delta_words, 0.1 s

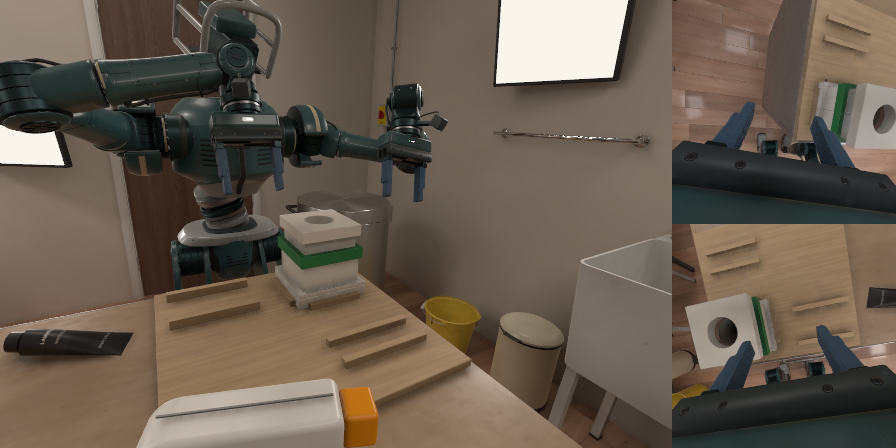R -137 116 572, 19 93 -33, -87 1 -49, 78. L 146 151 699, -3 92 -40, -90 -20 -38, 70. Base. Camera 1230, 1 30 95, 100 -3 0

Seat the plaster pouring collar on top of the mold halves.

R left 25 up 7 near 3 tipaway 1 open 31 L right 3 up 5 away 6 tipaway 0 open 35 B500500500
